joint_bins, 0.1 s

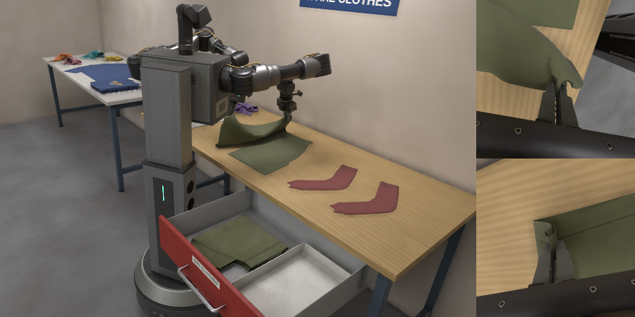R joints 103 48 -118 111 -62 -17 0, 554 -350 293, 35 -4 -94, -49 -86 -15, 5. L joints 109 -22 -103 95 -68 33 89, 302 -107 349, -25 14 -96, -83 47 29, 4. Torso joints 773. Base. Camera -1339 -809 968, 84 33 -44, 38 -92 4

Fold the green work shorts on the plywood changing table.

128 127 128 127 128 128 128 0 128 129 128 129 128 127 129 0 128 128 128 127
